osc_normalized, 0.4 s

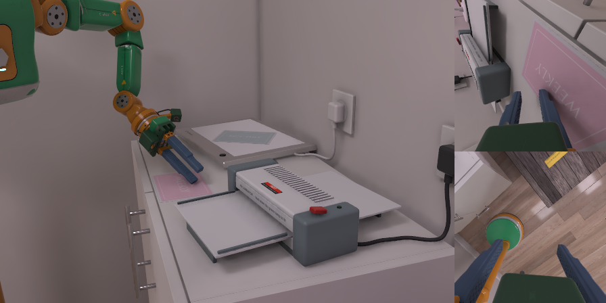R 347 -252 336, 0 0 -100, 0 -100 0, 80. L 315 302 27, 82 -12 -55, -54 12 -83, 25. Camera 807 -410 354, -47 82 -31, 87 49 -4

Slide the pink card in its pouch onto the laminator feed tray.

[-0.007, 0.001, 0.003, 0.000, 0.000, 0.000, -1.00, -0.211, -0.201, -0.005, 0.000, 0.000, 0.000, 0.35]
